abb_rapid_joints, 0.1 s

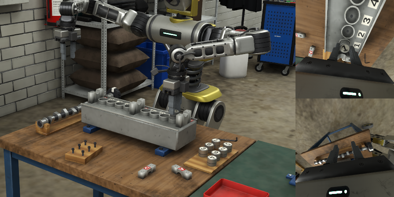R joints 133 70 -124 109 -75 92 -56, 390 -350 227, 0 0 -100, -100 0 0, 40. L joints 112 60 -116 110 98 -80 -36, 416 280 148, 0 0 -100, -99 -13 0, 32. Torso joints 394. Base. Camera 1742 1293 738, -72 -62 -31, -66 75 4
T_ROB_R: MoveAbsJ [133.0,70.4,-124.1,108.8,-75.0,92.4,-55.5], vmax, fine, tool0;
T_ROB_R: g_MoveTo 40.0;
T_ROB_L: MoveAbsJ [112.4,60.3,-116.1,109.6,98.3,-80.2,-36.2], vmax, fine, tool0;
T_ROB_L: g_MoveTo 31.7;
Set_torso [394.2];
Set_base [0.0,0.0,0.0];

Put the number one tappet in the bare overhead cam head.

T_ROB_L: MoveAbsJ [110.9,60.2,-116.5,109.6,97.1,-78.8,-36.0], vmax, fine, tool0;
T_ROB_L: g_MoveTo 26.3;
